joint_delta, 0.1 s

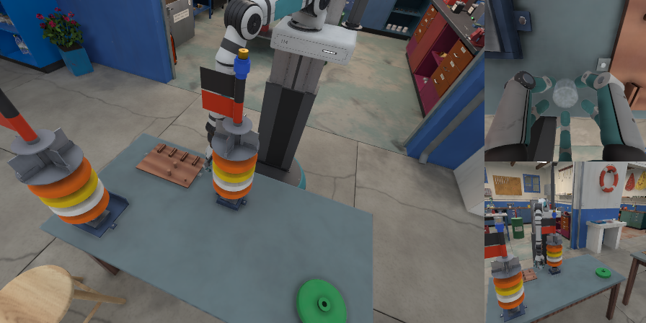R joints 27 89 80 1 11 115, 477 -207 43, 0 0 -100, -79 -61 0, 59, tips 0 -38 146, 36 -12 146, 22 31 146, -22 31 147, -36 -12 146. Torso joints 894. Base. Camera 1147 122 913, -65 -19 -74, -37 93 8

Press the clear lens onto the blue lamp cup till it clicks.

R500516483500499500501t500500500i500500500m500500500r500500500l500500500 B500500500
